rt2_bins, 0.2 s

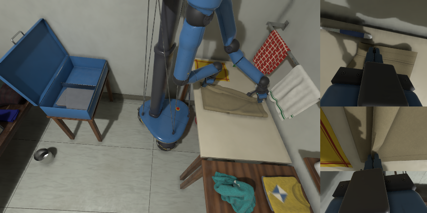R 230 77 305, -11 14 -98, 37 -91 -17, 7. L 670 135 311, 43 18 -88, 38 -92 -1, 6. Base. Camera 193 -918 1215, -17 56 -81, 90 42 10

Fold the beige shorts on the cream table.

0 128 128 128 128 128 129 237 128 128 128 128 127 128 239 128 128 128
